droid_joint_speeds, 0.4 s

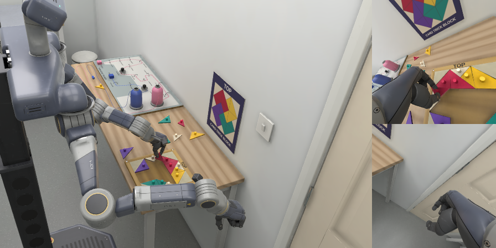R joints 87 69 -79 71 80 -58 -23, 476 -559 143, 0 0 -100, 100 0 0, 18, tips 15 24 125, 15 70 126, 7 43 74, -10 40 66, -22 39 60. L joints -17 36 -52 79 -11 -104 90, 447 -57 61, 1 0 -100, -87 -49 -1, 1, tips 15 -34 124, 16 -57 125, 6 -44 66, -10 -41 59, -22 -41 53. Torso joints 660. Base. Camera -54 -1153 1094, 40 71 -58, 89 -44 8

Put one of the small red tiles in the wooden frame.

[0.00, 0.00, 0.00, 0.00, 0.00, 0.00, 0.00, 0.82, 0.000, 0.000, 0.000, 0.000, 0.000, 0.000, 0.000, 0.000, 0.000, 0.000, 0.000, 0.000, 0.000, 0.000, 0.000, 0.00, 0.00, 0.00, -0.01, 0.00, 0.00, 0.01, 1.00, 0.005, 0.000, -0.001, 0.000, 0.000, 0.000, 0.000, 0.000, 0.000, 0.000, 0.000, 0.000, 0.000, 0.000, 0.000, 0.000, 0.000, 0.000, 0.000]
